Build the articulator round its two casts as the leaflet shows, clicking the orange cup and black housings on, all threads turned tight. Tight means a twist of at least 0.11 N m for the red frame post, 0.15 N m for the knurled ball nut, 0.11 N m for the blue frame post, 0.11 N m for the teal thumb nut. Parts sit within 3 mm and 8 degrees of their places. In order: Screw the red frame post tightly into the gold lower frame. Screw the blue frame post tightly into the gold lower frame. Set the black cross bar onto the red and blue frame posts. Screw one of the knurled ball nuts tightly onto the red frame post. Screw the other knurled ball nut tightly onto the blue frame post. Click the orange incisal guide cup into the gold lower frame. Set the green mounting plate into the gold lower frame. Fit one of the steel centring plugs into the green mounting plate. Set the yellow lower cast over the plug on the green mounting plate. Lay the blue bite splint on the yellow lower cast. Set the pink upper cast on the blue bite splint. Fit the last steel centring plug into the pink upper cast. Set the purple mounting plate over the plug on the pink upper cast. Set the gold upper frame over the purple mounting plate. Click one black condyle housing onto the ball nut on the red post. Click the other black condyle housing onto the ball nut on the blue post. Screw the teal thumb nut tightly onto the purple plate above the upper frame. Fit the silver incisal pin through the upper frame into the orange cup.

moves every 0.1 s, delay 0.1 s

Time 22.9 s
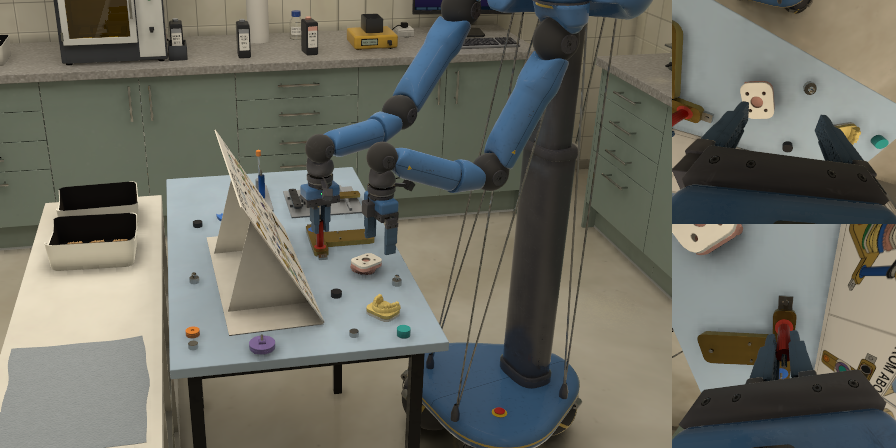C525 R490752775500600500402500480019e546687833 L528744738500600500542500409094e600706768

R500500501500557500500
R500500501500542500500
R500500501500519500500
hold
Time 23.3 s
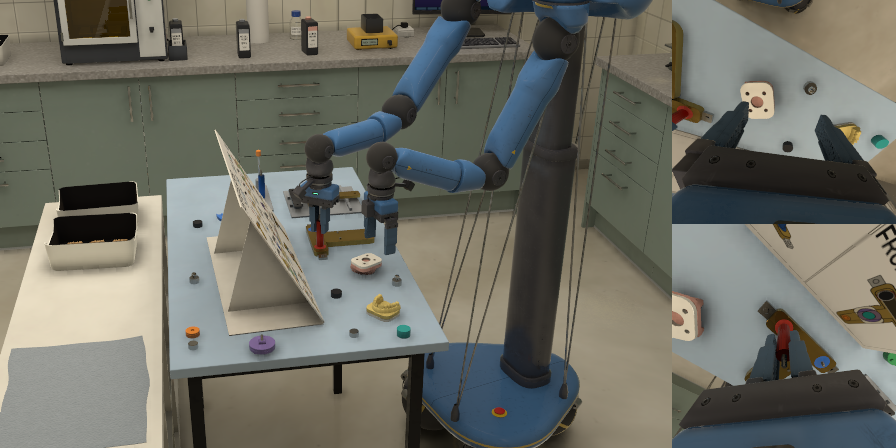C525 R490752776500600500411500546019e546687833 L528744738500600500542500409094e600706768

hold
R500500501500500500510
hold
hold
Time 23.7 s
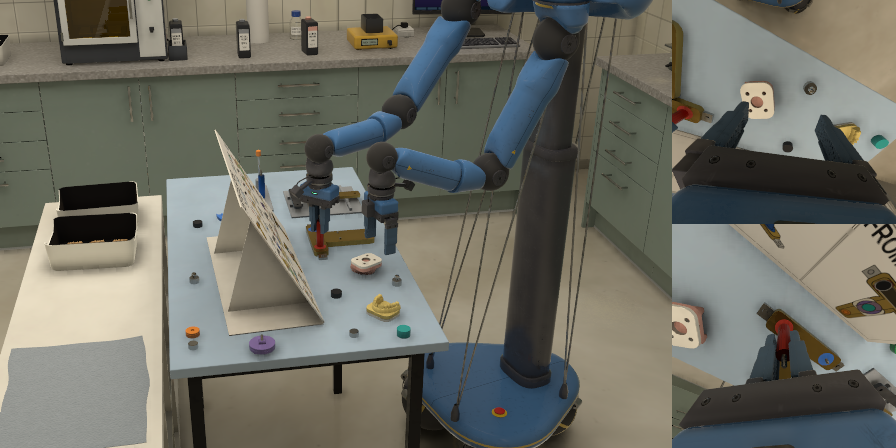C525 R490752776500600500414500550027e545687833 L528744738500600500542500409094e600706768

hold
R501499500500494500500
R501499500500474500500
R500500500500455500500
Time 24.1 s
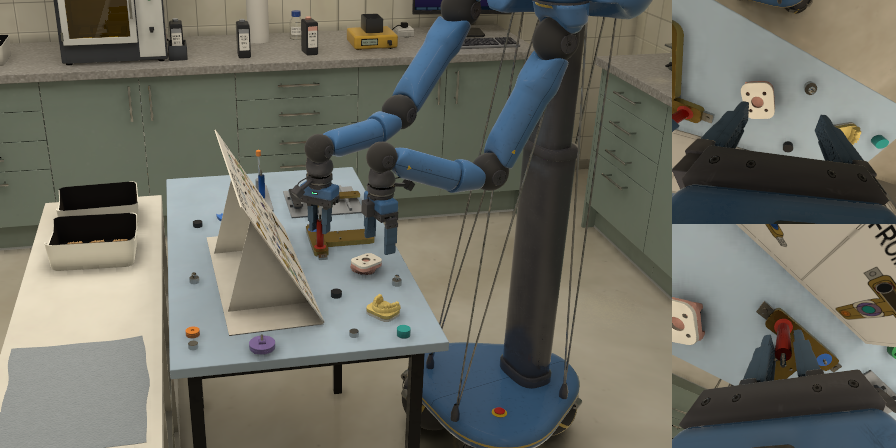C525 R490752776500600500406500534029e546688833 L528744738500600500542500409094e600706768

R500500500500448500500
R500499500500447500500
R500499500500446500500
R500500500500446500500
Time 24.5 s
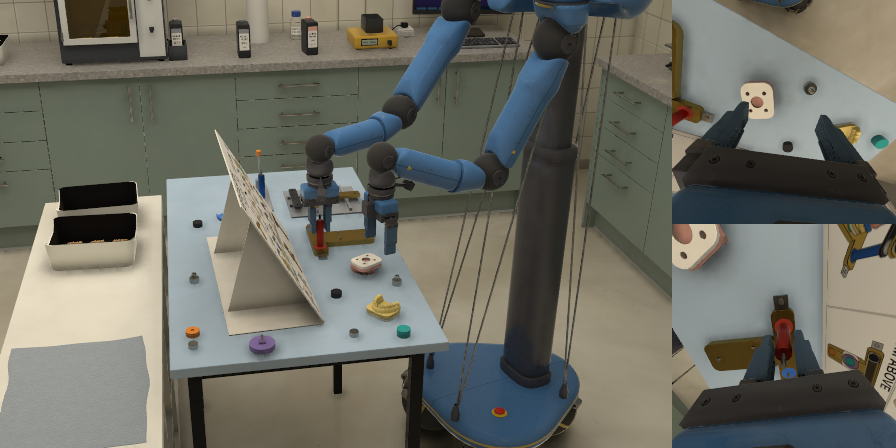C525 R490752776500600500407500464029e546688833 L528744738500600500542500409094e600706768

R500500500500447500500
R501500500500447499500
R501499500500446499500
R500499500500446500500
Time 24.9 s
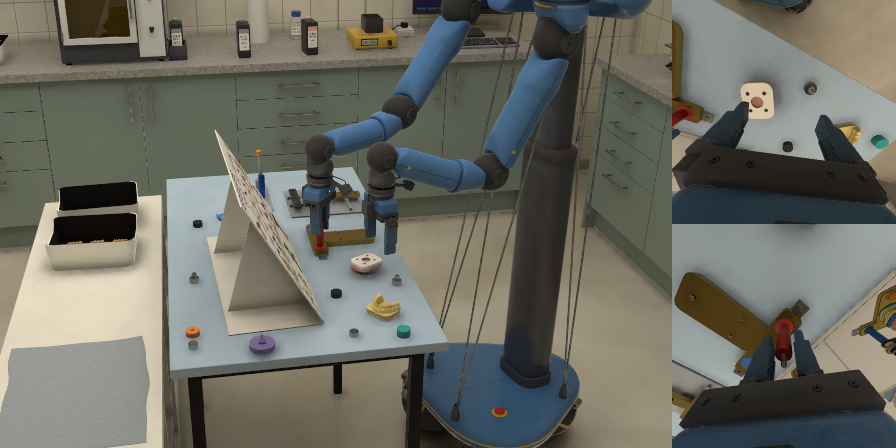C525 R490752776500600500473500404029e546687833 L528744738500600500542500409094e600706768

R500500501500446500500
R500500500500447500500
R500499500500447500500
R500499500500446500500
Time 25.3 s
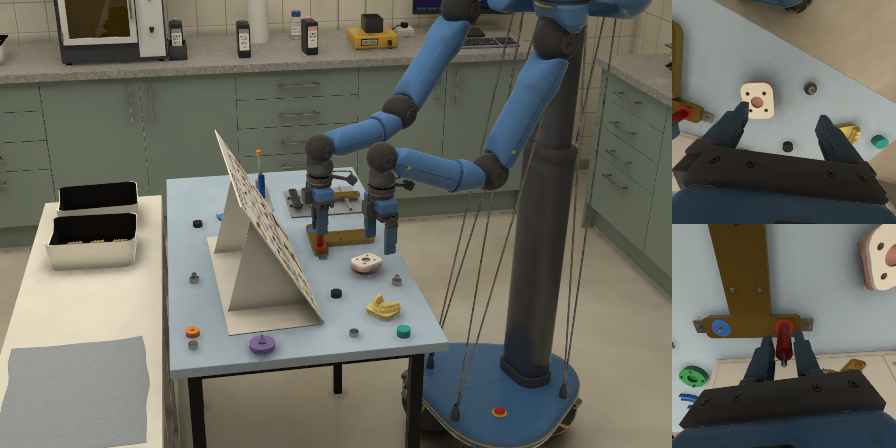C525 R490752776500600500552500415029e546687833 L528744738500600500542500409094e600706768

R500500500500446500500
R500500500500447500500
R500500500500447500500
R501499500500446500500
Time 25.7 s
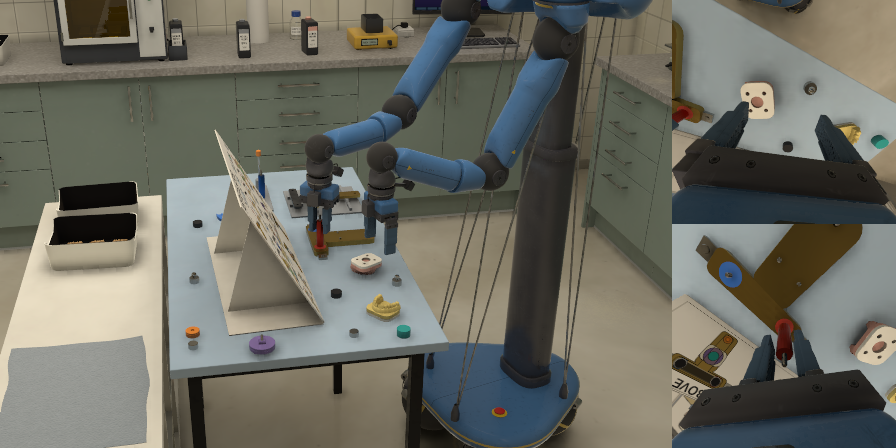C525 R490752776500600500598500481029e546687833 L528744738500600500542500409094e600706768

R501499500500446500500
R500500500500447500500
R500500500500447500500
R500500501500446500500
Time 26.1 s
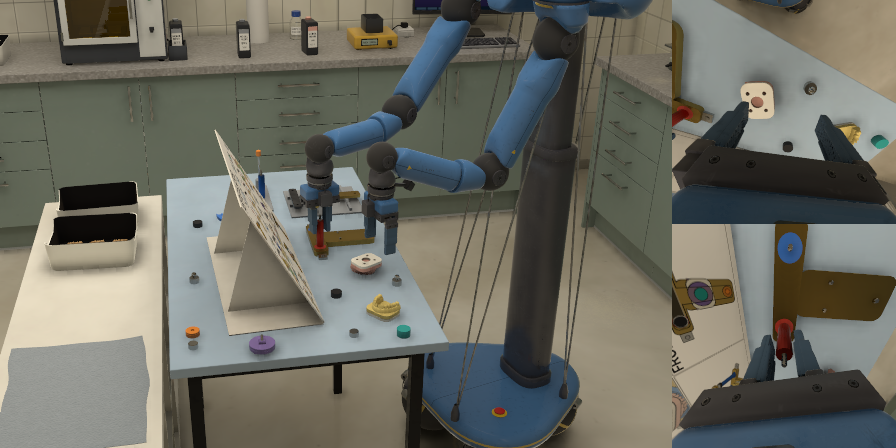C525 R490752776500600500580500559029e546687833 L528744738500600500542500409094e600706768

R500500501500446500500
R500499500500447500500
R500499500500447500500
R501500500500446500500
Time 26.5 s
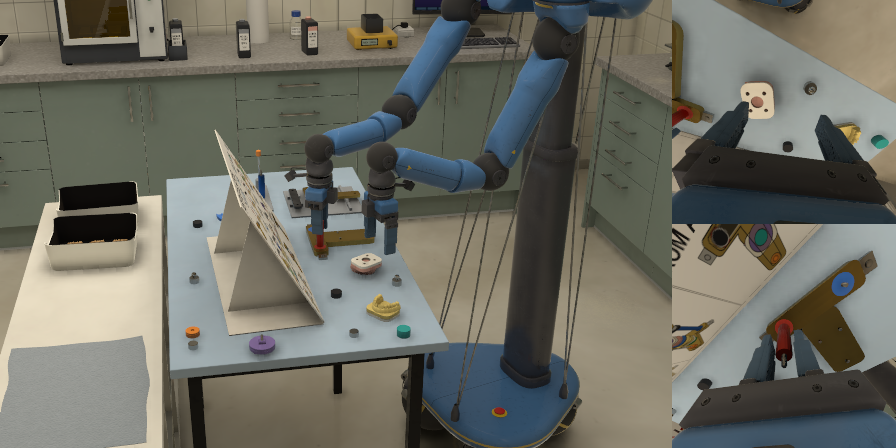C525 R490752776500600500511500599029e546687833 L528744738500600500542500409094e600706768

R501500500500446500500
R500500500500452500500
R500499500500472500500
R500499500500491500500
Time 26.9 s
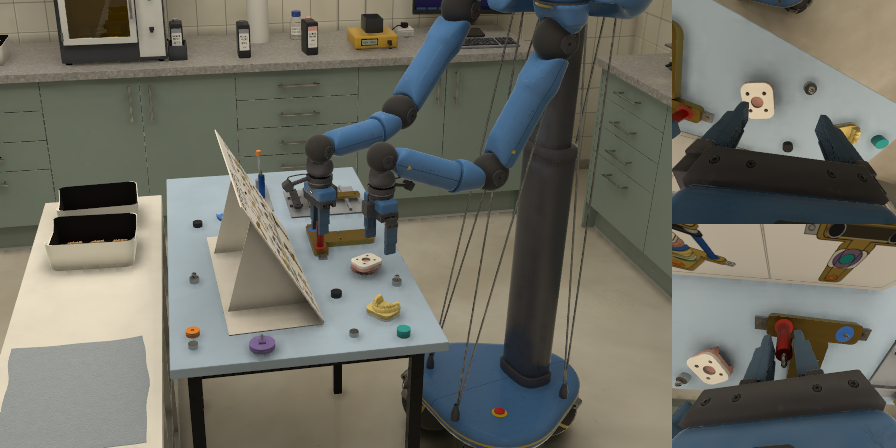C525 R490752776500600500448500585029e546687833 L528744738500600500542500409094e600706768

hold
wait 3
R500500501
hold
hold
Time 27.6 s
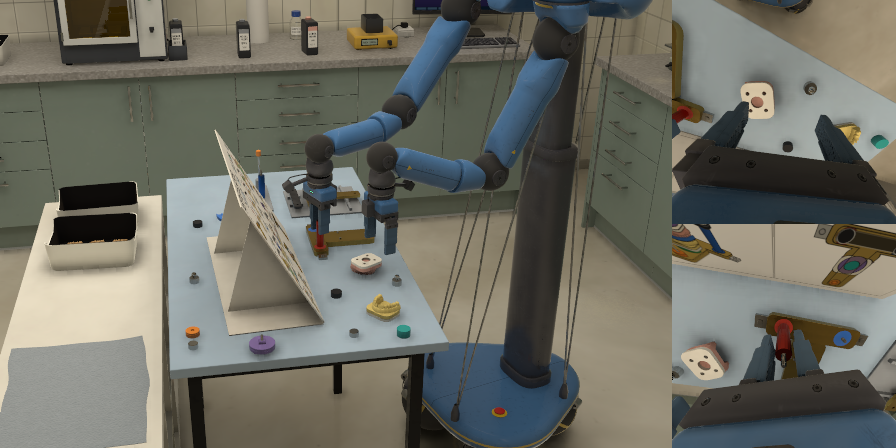C525 R490752776500600500447500584029e546687833 L528744738500600500542500409094e600706768

R500499501500500500471
hold
hold
hold
R500500501
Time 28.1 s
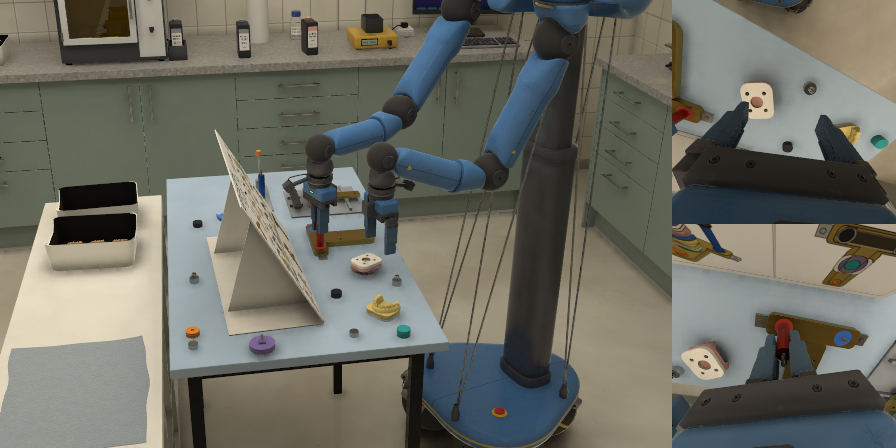C525 R490752776500600500446500584019e546688833 L529744738500600500542500409094e600706768

R500500501500515500500
R500500501500539500500
R500500501500554500500
R500500501500558500500
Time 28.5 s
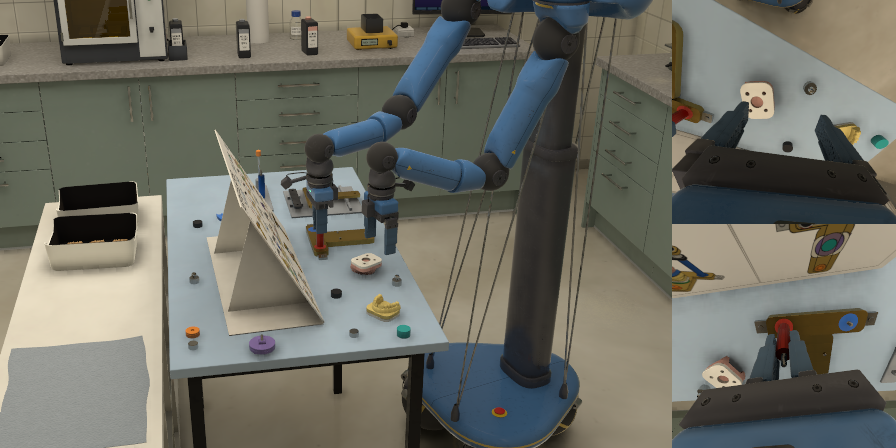C525 R490752776500600500494500600019e546688833 L528744738500600500542500409094e600706768

R500500501500558500500
R500500501500558500500
R500500501500558500500
R500500501500558500500
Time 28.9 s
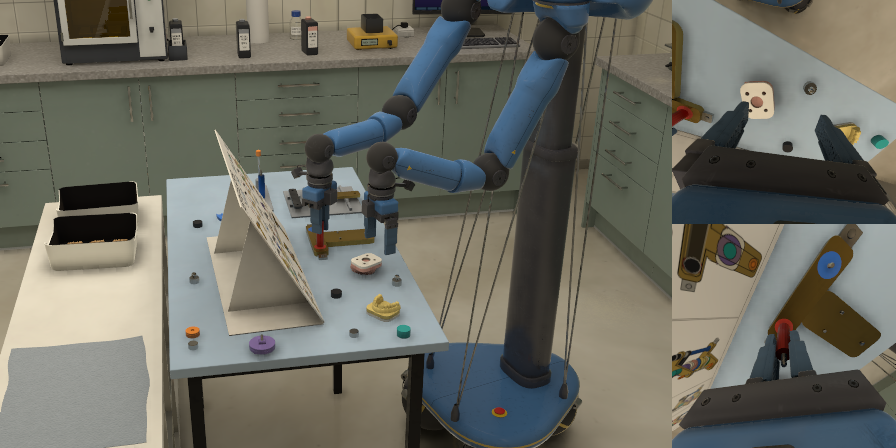C525 R490752776500600500574500567019e546688834 L528744738500600500542500409094e600706768

R500500501501557500500
R500500501501557500500
R500500502500558500500
R500500502500558500500
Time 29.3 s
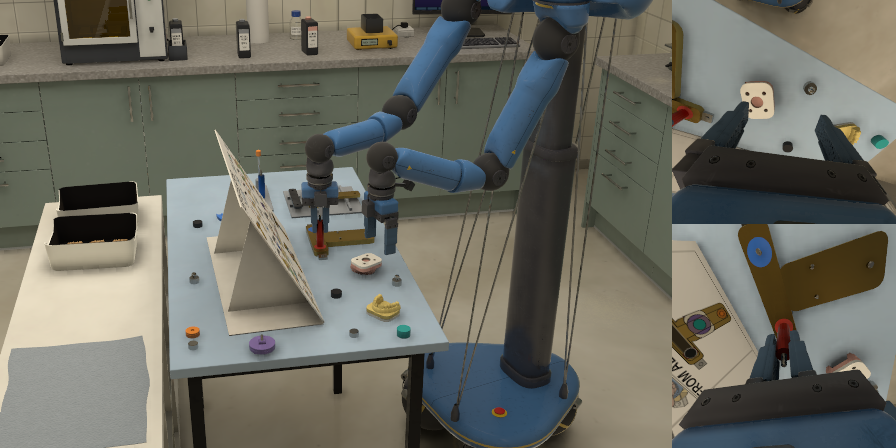C525 R490752776500600499599500485019e546688834 L528744738500600500542500409094e600706768

R500500502501558500500
R500500501501558500500
R500500502500558500500
R500500502500558500500
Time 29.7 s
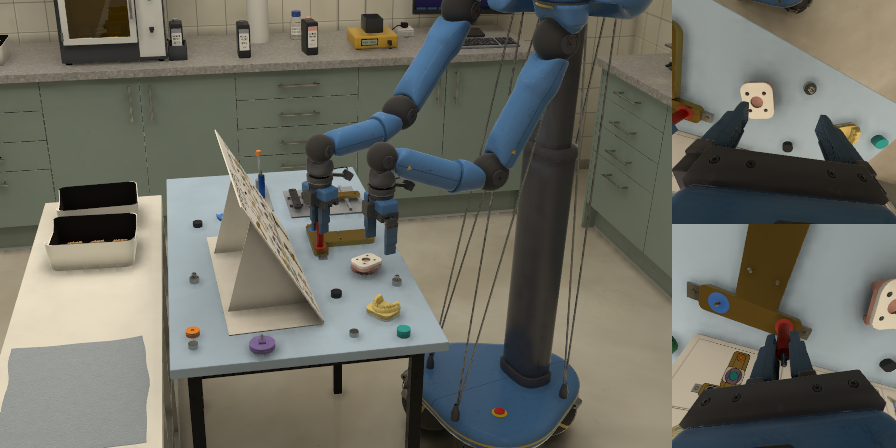C525 R490752776500600500550500414019e546688834 L528744738500600500542500409094e600706768

R500500501501558500500
R500500501500558500500
R500500502500558500500
R500500502500558499500
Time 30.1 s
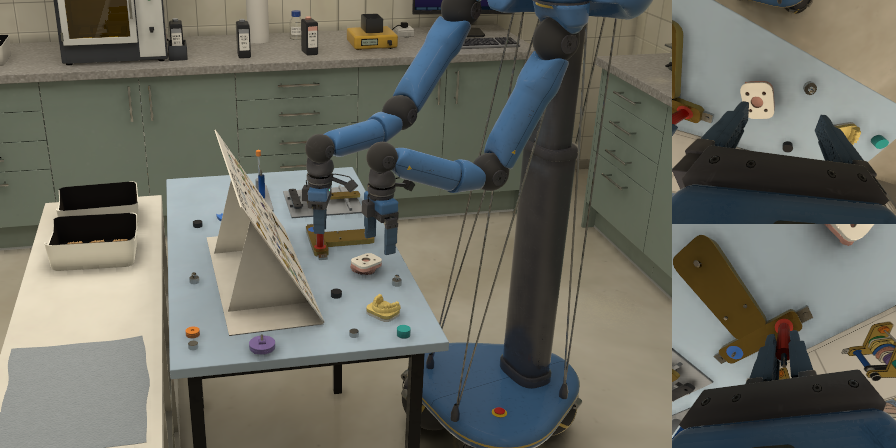C525 R490752776500600500464500407019e546688834 L528744738500600500542500409094e600706768

R500500501500558500500
R500500501500558500500
R500500501500557500500
R500500501500557500500
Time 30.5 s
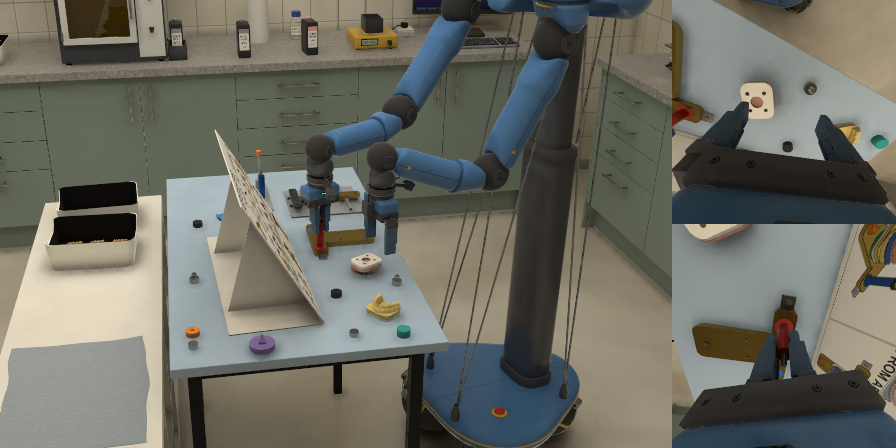C525 R490752776500600500405500469019e546688833 L528744738500600500542500409094e600706768

R500500501500558500500
R500500501500558500500
R500500501500542500500
R500500501500518500500
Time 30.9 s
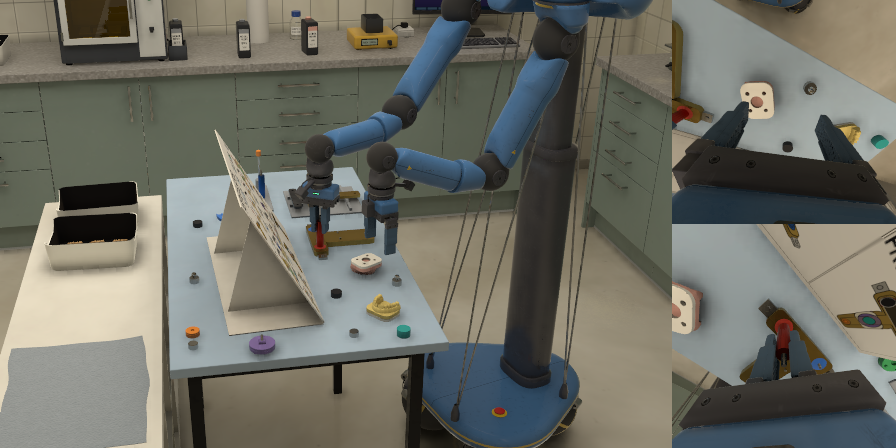C525 R490752776500600500411500546019e546688833 L528744738500600500542500409094e600706768

hold
hold
R500500501500500500510
hold
hold
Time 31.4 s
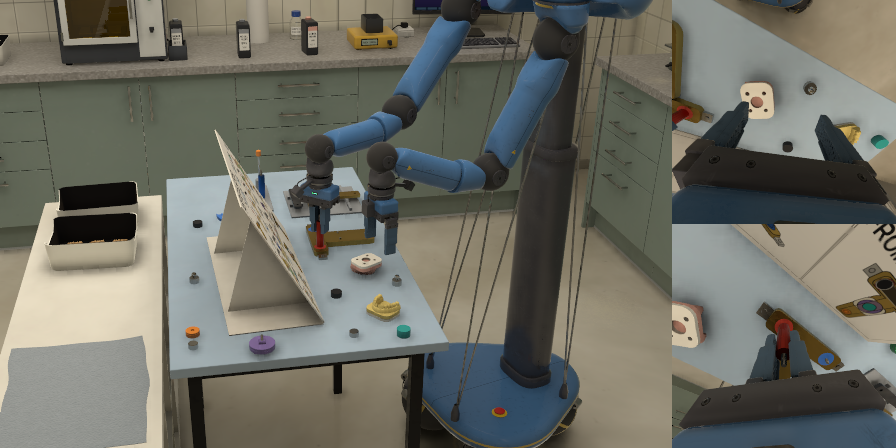C525 R490752776500600500413500550019e546688833 L528744738500600500542500409094e600706768

hold
hold
hold
R500500500500494500500
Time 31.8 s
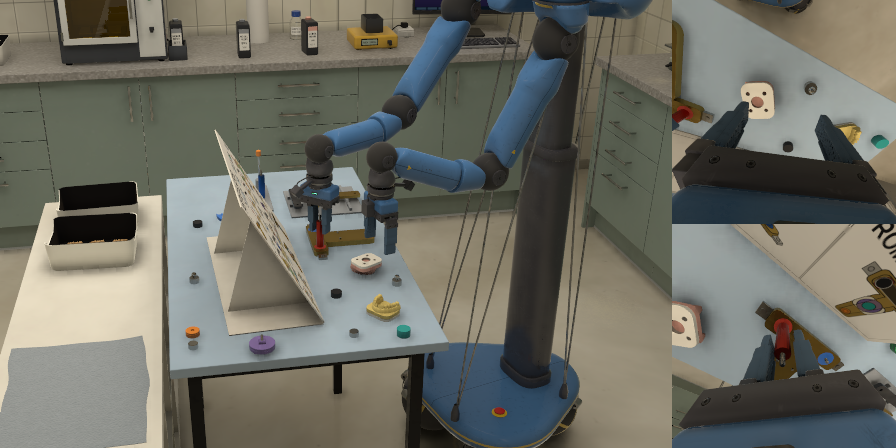C525 R490752776500600500413500550029e546688834 L528744738500600500542500409094e600706768

R500500500500473500500
R500499500500452500500
R500499500500443500500
R500499500500442500500
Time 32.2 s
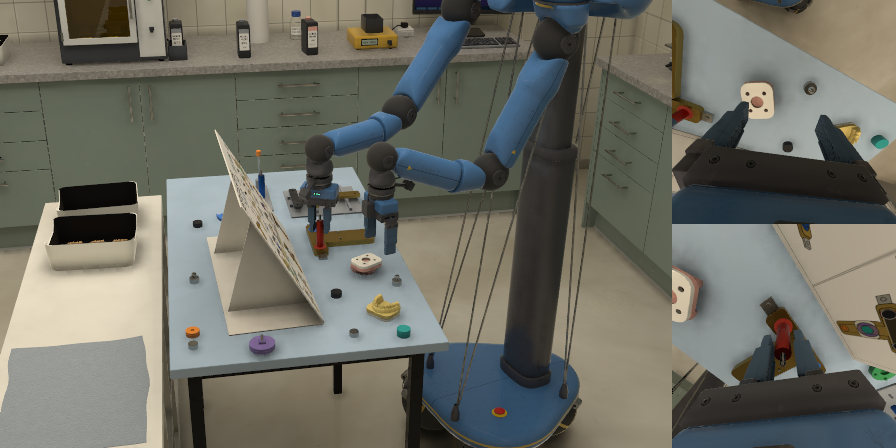C525 R490752776500600500400500501029e546688833 L528744738500600500542500409094e600706768

R501500500500442500500
R501500500500442500500
R500500500500443500500
R500499500500443500500
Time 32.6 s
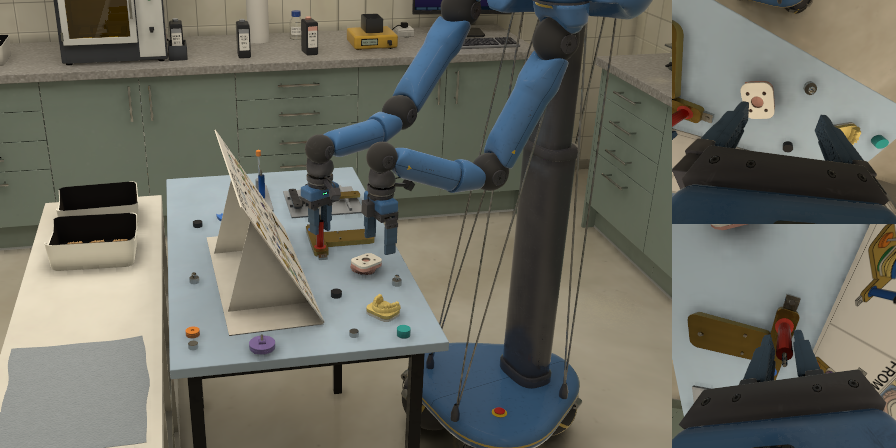C525 R490752776500600500436500423029e546688834 L528744738500600500542500409094e600706768

R500499500500442499500
R500500500500442499500
R500500500500442500500
R500500501500442500500
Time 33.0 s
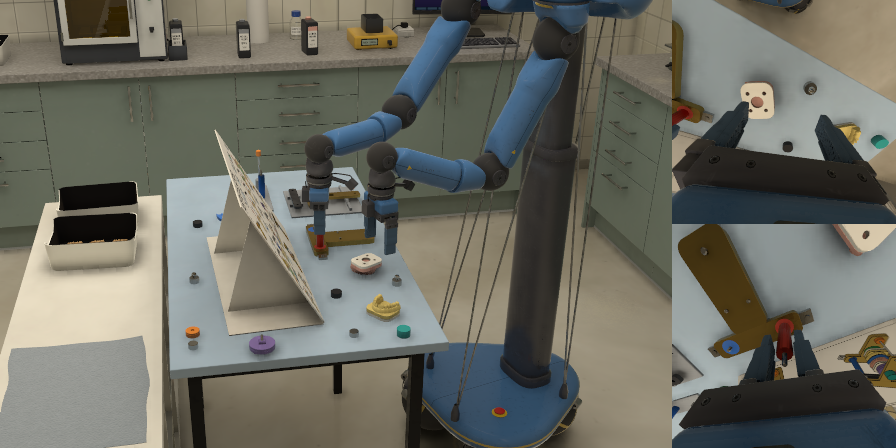C525 R490752776500600500520500402029e546688833 L528744738500600500542500409094e600706768

R501500501500443500500
R501499500500443500500
R500499500500442500500
R500500500500442500500
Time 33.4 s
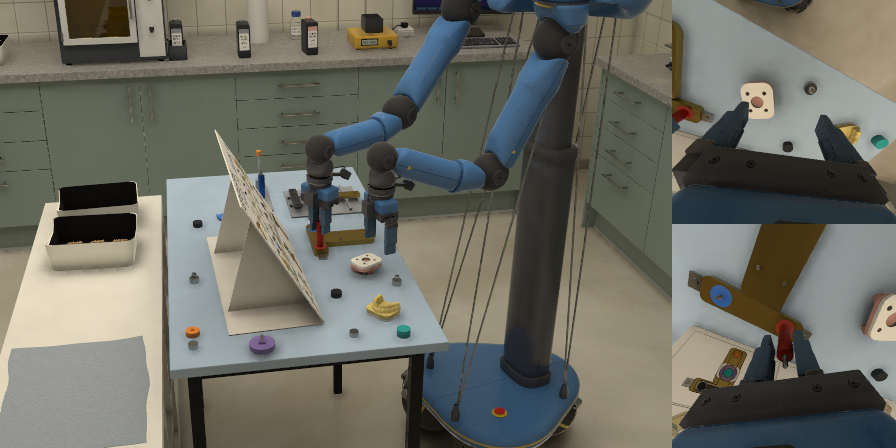C525 R490752776500600500589500454029e546688834 L528744738500600500542500409094e600706768

R500500500500442500500
R500500500500442500500
R500499500500443500500
R500499500500443500500
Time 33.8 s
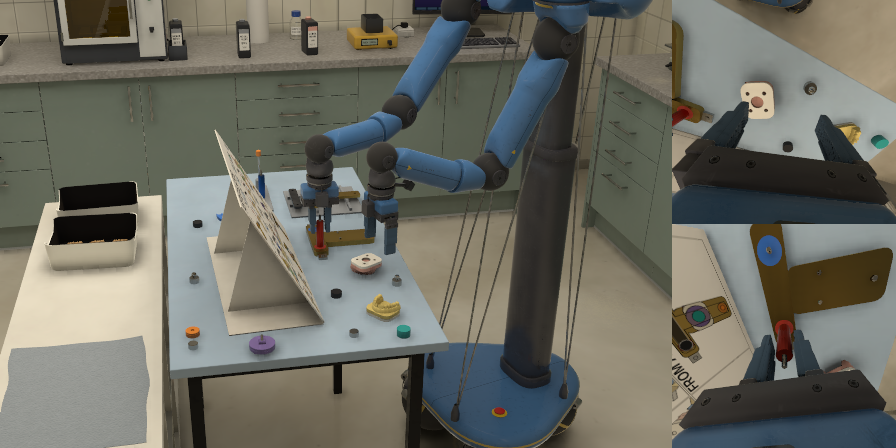C525 R490753776500600500592500540029e546688833 L528744738500600500542500409094e600706768

R500499500500442500500
R501500500500442500500
R501500500500443500500
R500500500500442500500
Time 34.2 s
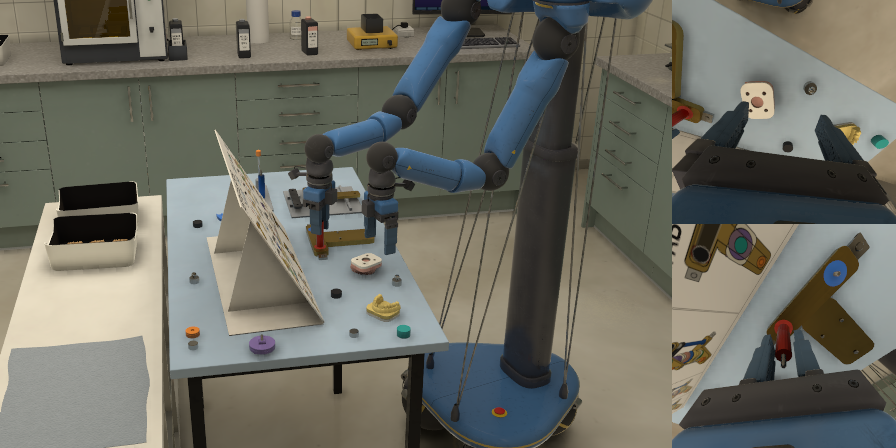C525 R490752776500600500527500596029e546688833 L528744738500600500542500409094e600706768

R500500500499442500500
R500499500499448500500
R500499501500470500500
R500500501500490500500
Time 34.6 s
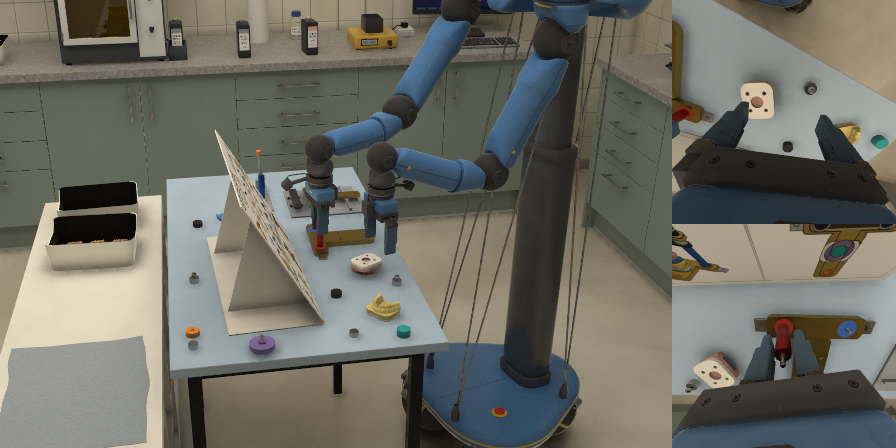C525 R490752776500600500450500586029e546688834 L528744738500600500542500409094e600706768

hold
hold
R500499500500501500471
hold
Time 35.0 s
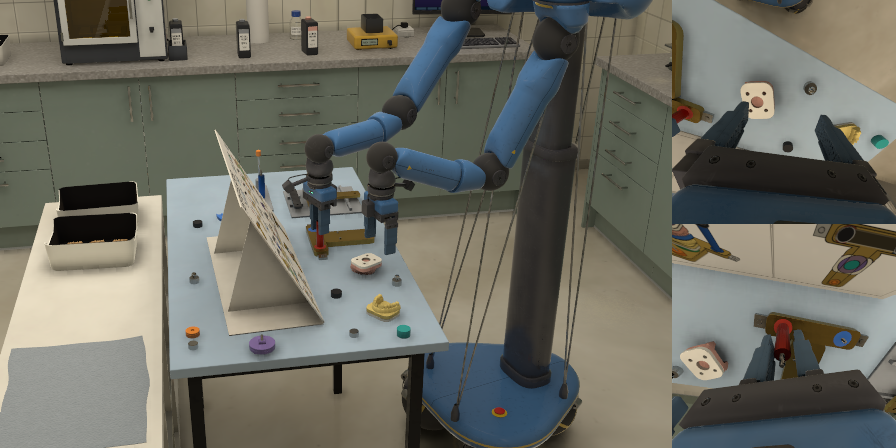C525 R490752776500600500446500584029e546688834 L528744738500600500542500409094e600706768

hold
R500500501
R500500501500506500500
R500500501500527500500
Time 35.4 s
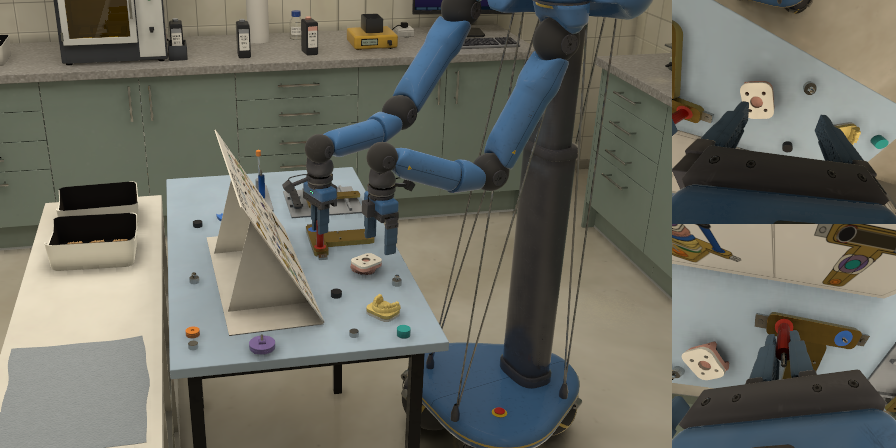C525 R490752776500600500450500587019e546688834 L529744738500600500542500409094e600706768

R500500501500548500500
R500500501501557500500
R500500501501558500500
R500500501500558500500
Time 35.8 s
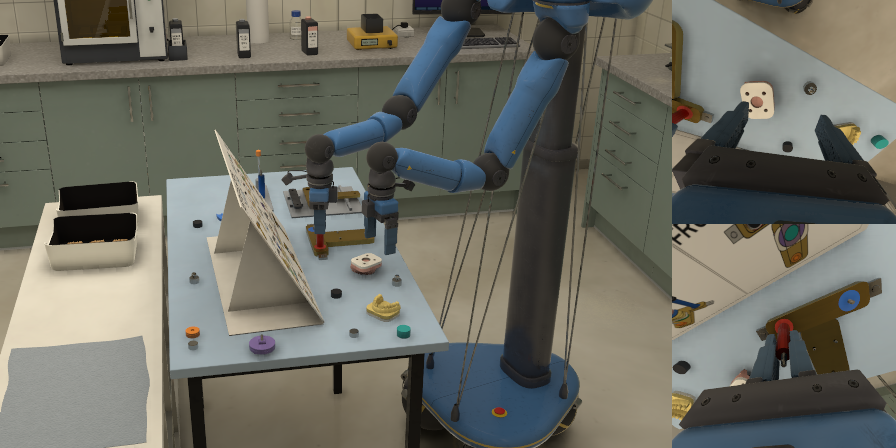C525 R490752776500600500528500596019e546688834 L528744738500600500542500409094e600706768

R500500501500558500500
R500500501500558500500
R500500501500558500500
R500500501500558500500
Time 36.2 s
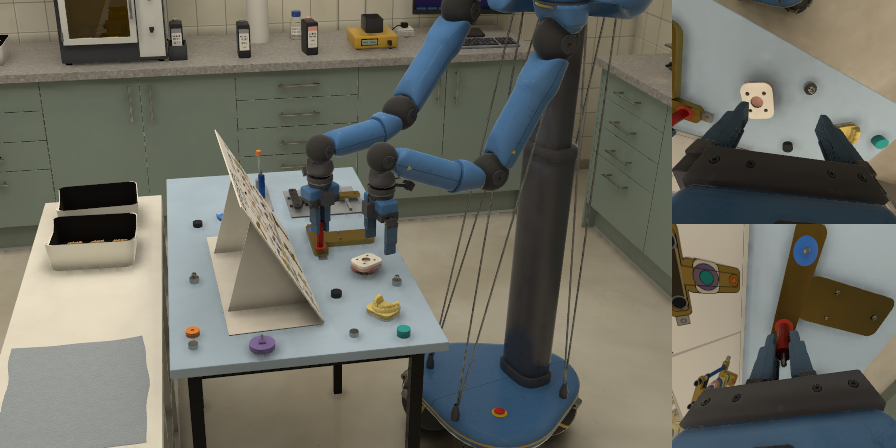C525 R490752776500600500592500538019e546688834 L528744738500600500542500409094e600706768

R500500500500558500500
R500500500500558500500
R500500500500557500500
R500500500500557500500
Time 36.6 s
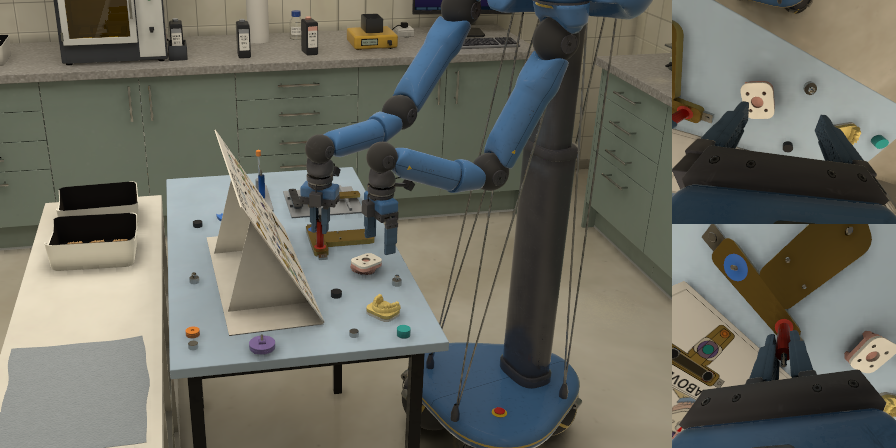C525 R490752776500600500588500453019e546688833 L528744738500600500542500409094e600706768

R500499501500558500500
R500499501500558500500
R500499501500558500500
R500499500500558500500
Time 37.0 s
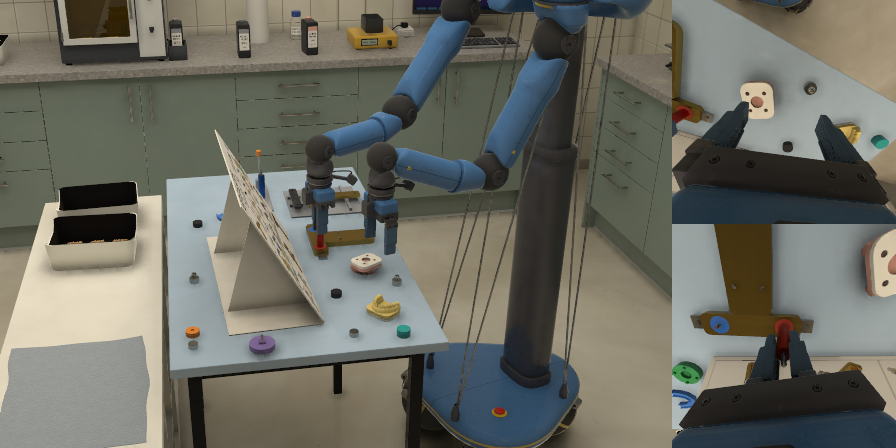C525 R490752776500600500518500402019e546688833 L528744738500600500542500409094e600706768

R500499500500558500500
R500499500500558500500
R500499500500558500500
R500499500500558500500
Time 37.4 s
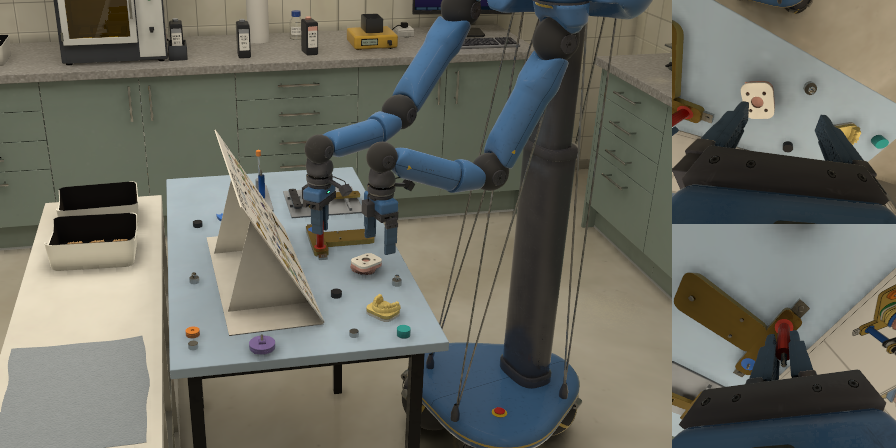C525 R490752776500600500444500417019e546687833 L528744738500600500542500409094e600706768

R500499500500558500500
R500499500500558500500
R500499500500558500500
R500499500500558500500
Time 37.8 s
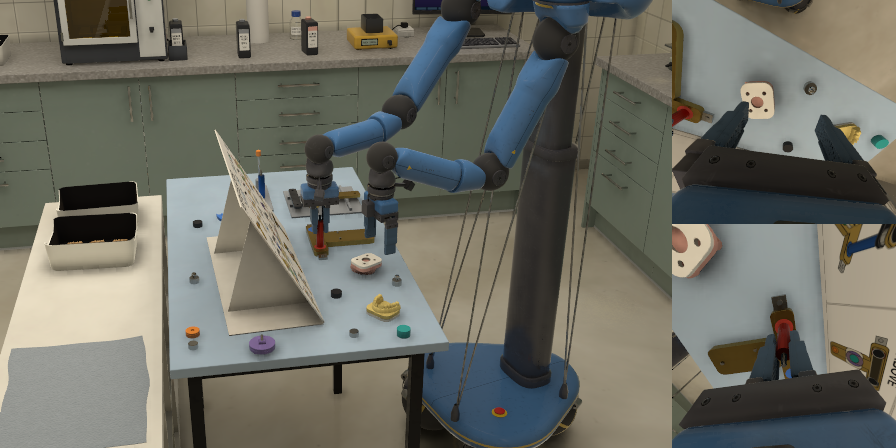C525 R490753776500600500400500504019e546687833 L528744738500600500542500409094e600706768

R500499500500552500500
R500499500500530500500
R500499500500510500500
hold
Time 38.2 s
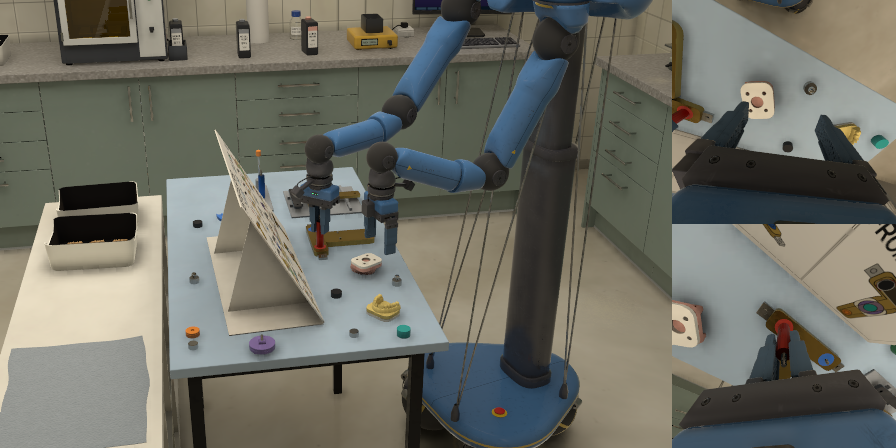C525 R490753776500600500414500551019e546688833 L528744738500600500542500409094e600706768

hold
R500499500500500500510
hold
hold
hold
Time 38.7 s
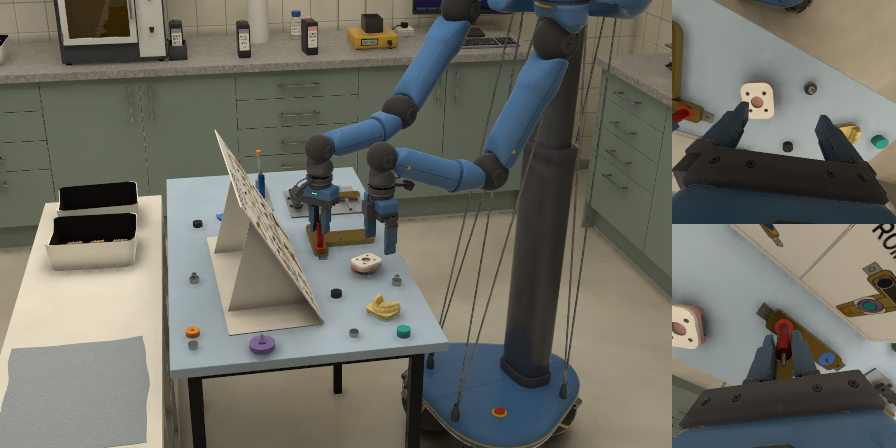C525 R490752776500600500414500551029e546687833 L528744738500600500542500409094e600706768

R500500501500494500500
R500500501500474500500
R501500500500455500500
R501500500500447500500
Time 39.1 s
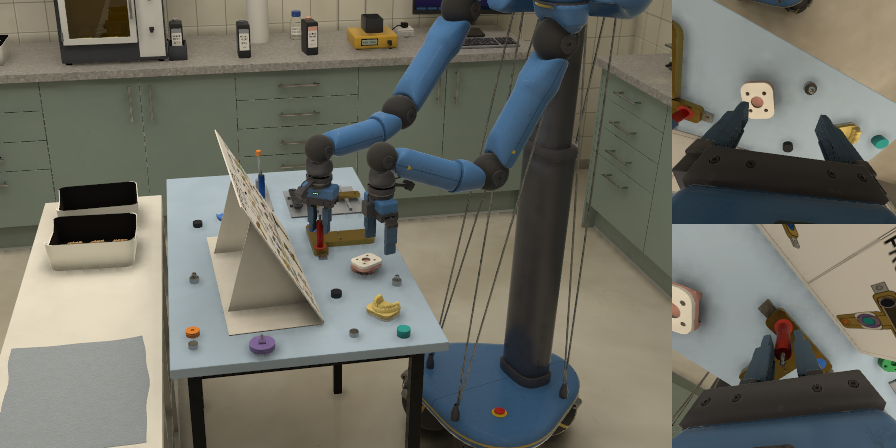C525 R490752776500600500401500516029e546688833 L528744738500600500542500409094e600706768

R500500500500445500500
R500500500500445500500
R500499500500445500500
R500499500500445500500
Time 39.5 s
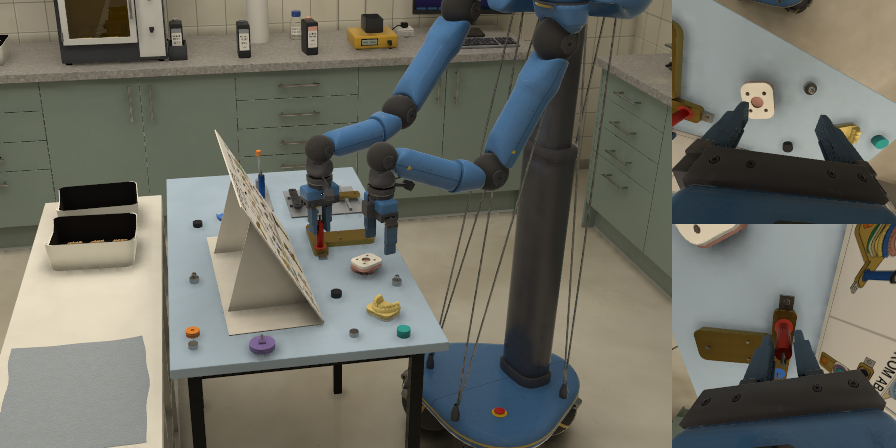C525 R490752776500600500423500436029e546687833 L528744738500600500542500409094e600706768

R501500500500445500500
R501500500500445500500
R500500501500446500500
R500499501500446500500
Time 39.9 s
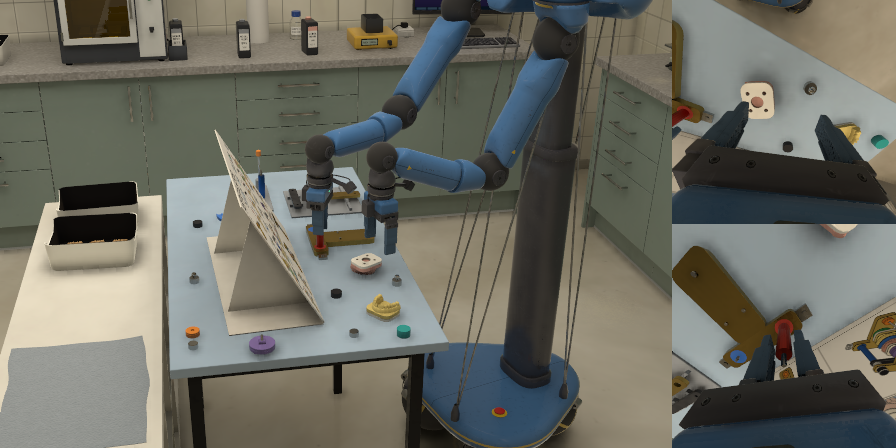C525 R490752776500600500496500400029e546688833 L528744738500600500542500409094e600706768

R500499500500445500500
R500500500500445500500
R500500500500445500500
R500500500500445500500
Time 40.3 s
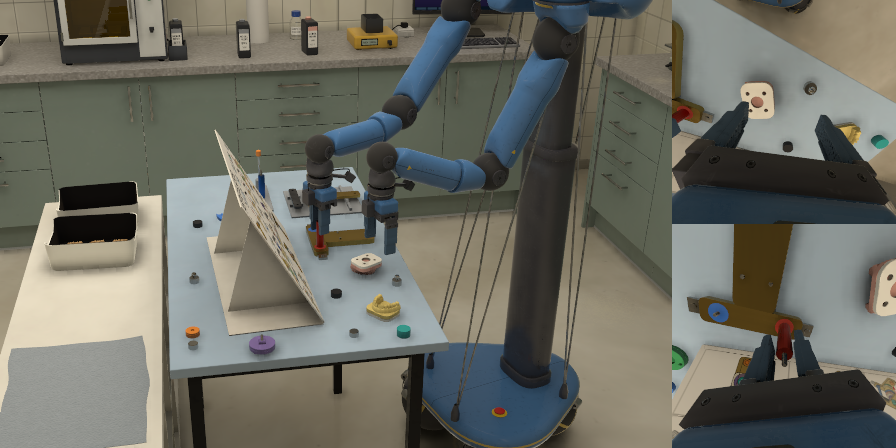C525 R490752776500600500573500431029e546688834 L528744738500600500542500409094e600706768

R500499500500446500500
R501499500500446500500
R501499500500445500500
R500500500500445500500
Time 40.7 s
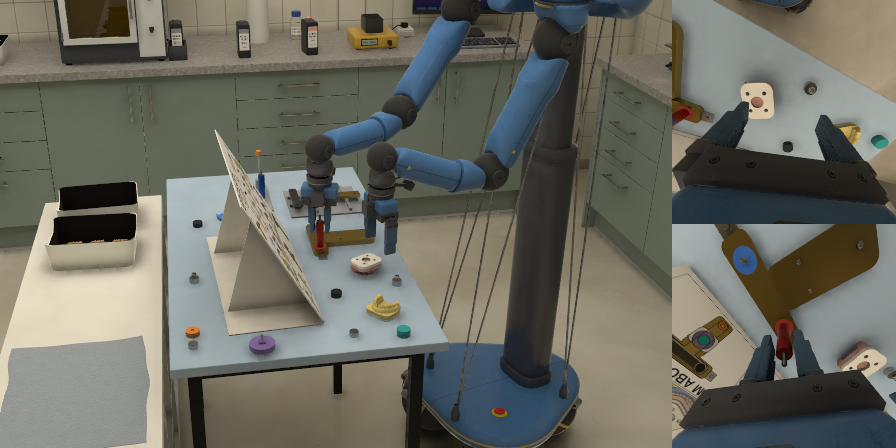C525 R490752776500600500600500508029e546688834 L528744738500600500542500409094e600706768

R500500500500445500500
R500500500500445500500
R500500500500445500500
R500499500500446500500
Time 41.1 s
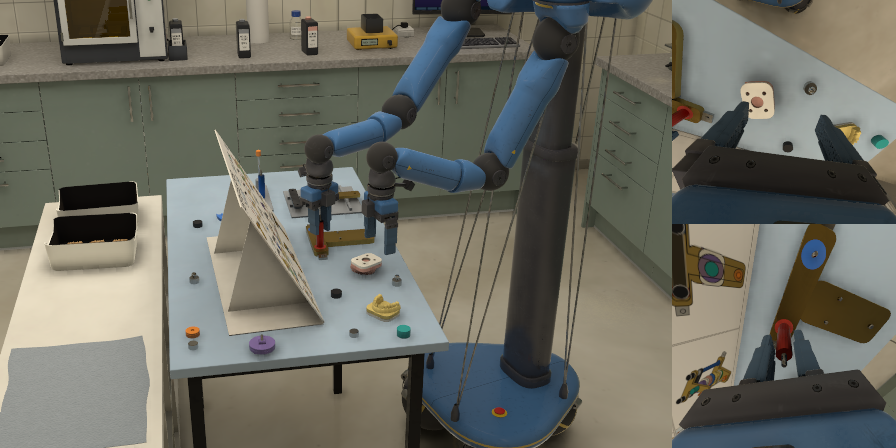C525 R490753776500600500559500580029e545687833 L528744738500600500542500409094e600706768

R500499501500446500500
R500500501500445500500
R501500500500450500500
R501499500500471500500
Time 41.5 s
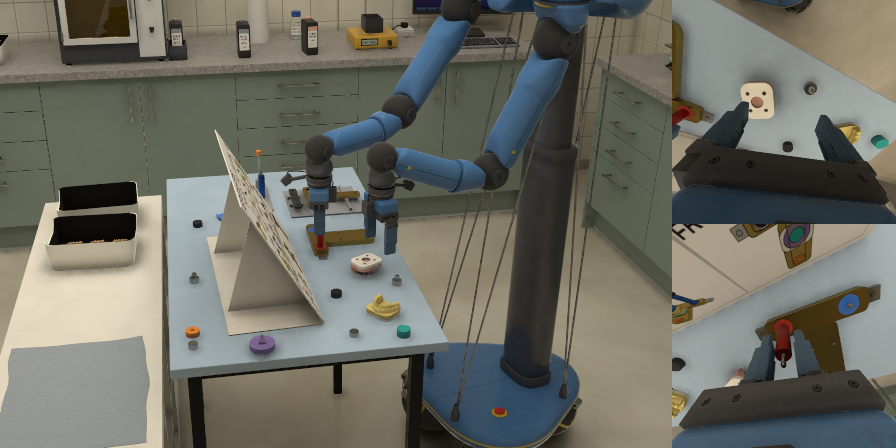C525 R490752776500600500483500598029e545687833 L528744738500600500542500409094e600706768

hold
R500500500
hold
hold
R500500500499500500471
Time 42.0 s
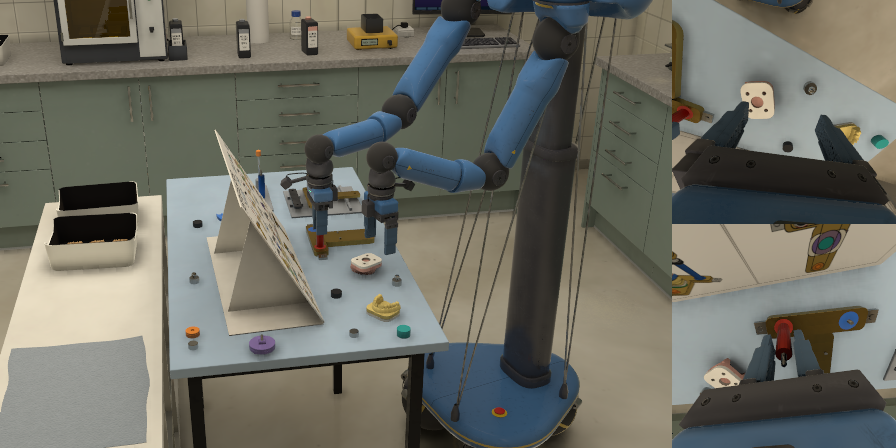C525 R490752776500600501475500597029e545687833 L528744738500600500542500409094e600706768

hold
hold
hold
hold
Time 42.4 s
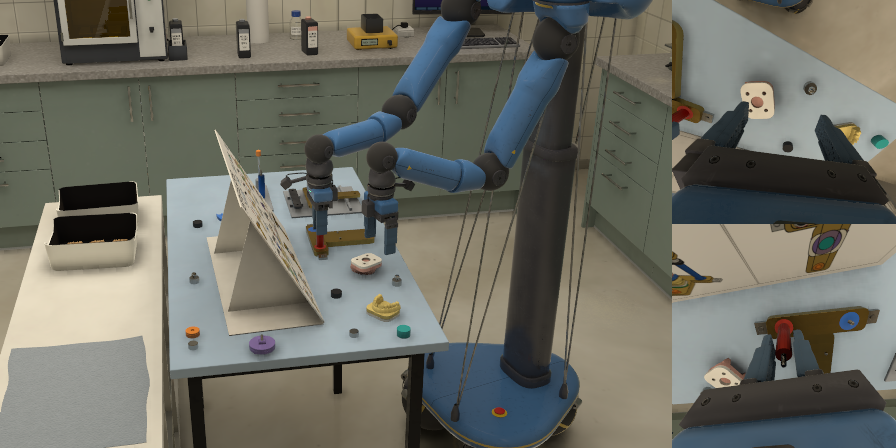C525 R490752776500600500475500597020e546688833 L528744738500600500542500409094e600706768

hold
R500499501500505500500
R500499501501527500500
R500499501501548500500
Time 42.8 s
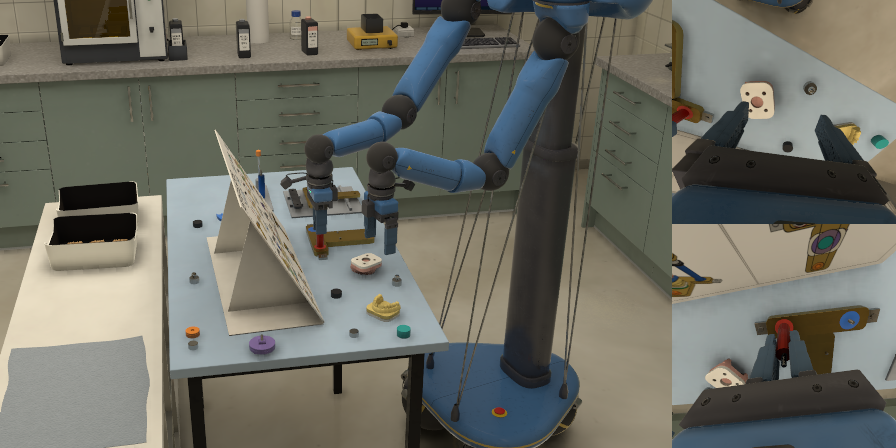C525 R490752776500600500484500599019e546688833 L528744738500600500542500409094e600706768

R500499500500556500500
R500499500500558500500
R500499500501558500500
R500500500501558500500
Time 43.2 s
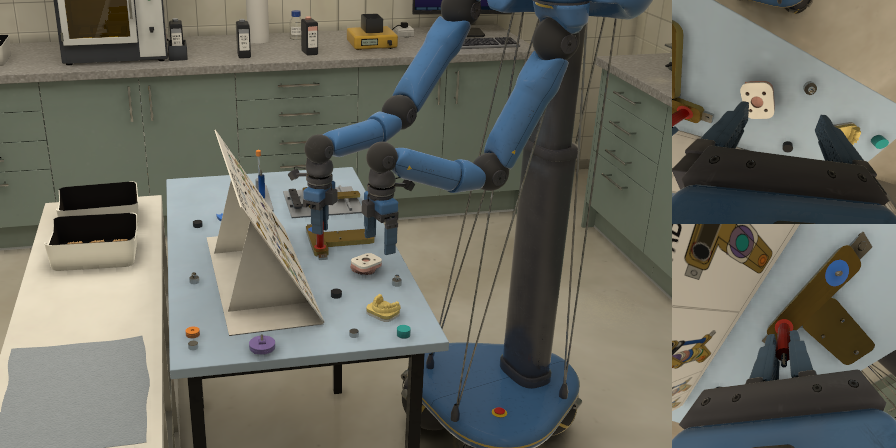C525 R490753776500600500564500576019e546688833 L528744738500600500542500409094e600706768

R500500500500558500500
R500500501500558500500
R500500500501558500500
R500500500501558500500
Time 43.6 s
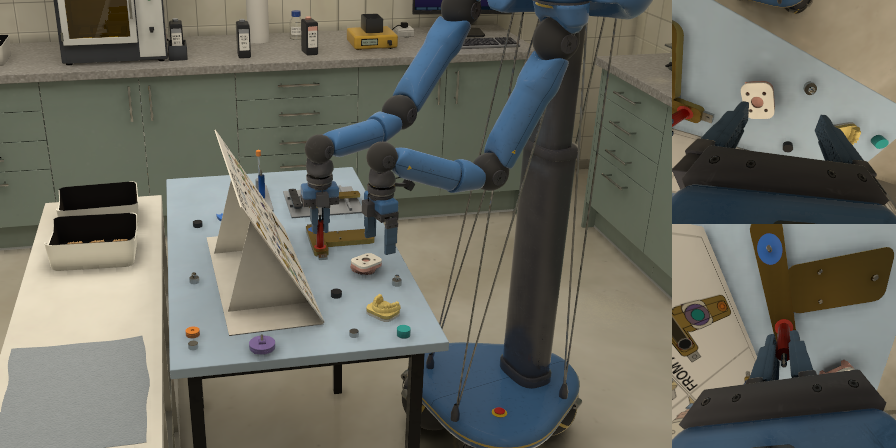C525 R490753776500600500600500497019e546688833 L528744738500600500542500409094e600706768

R500500500500558500500
R500500500500558500500
R500500500500558500500
R500500500500557500500
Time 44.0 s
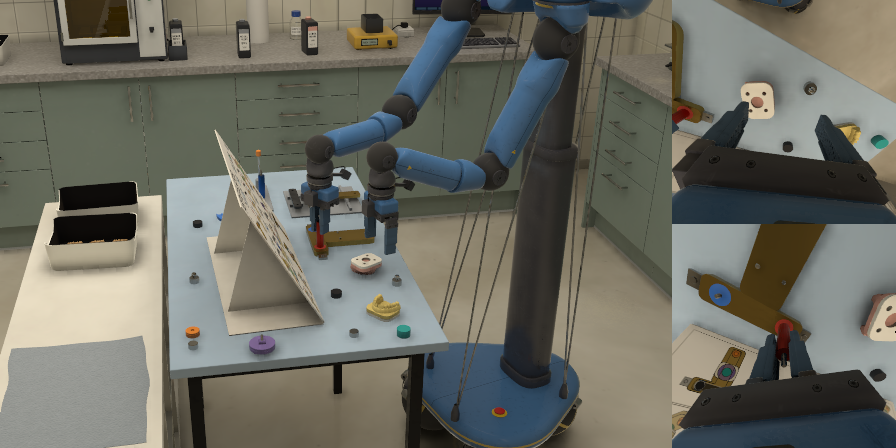C525 R490753776500600500560500420019e546688833 L528744738500600500542500409094e600706768

R500500500500557500500
R500500500500558500500
R500500501500558500500
R500500501500558500500
